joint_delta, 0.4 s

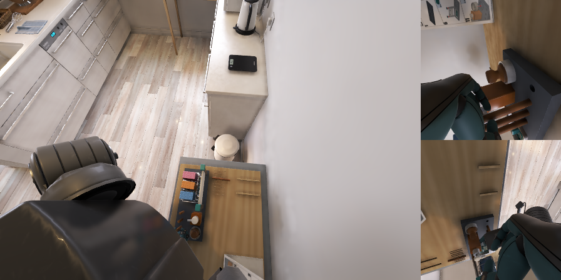R joints -49 64 -91 125 -108 -64 -42, -90 -136 258, 94 29 -18, -31 50 -81, 9, tips 18 30 107, 18 64 108, 7 44 74, -10 40 66. L joints -35 16 -83 85 -102 -95 39, 5 47 109, 62 67 -41, -73 68 1, 9, tips 18 -30 106, 18 -64 108, 6 -43 74, -10 -40 65. Torso joints 707. Base. Camera 197 45 886, 25 30 -92, 77 -64 0

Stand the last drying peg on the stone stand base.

R500500500500500500500501t500499500i500500500m500500500r500500500 L490472489471486485501499t500501500i500500500m500500500r500500500 B500500500
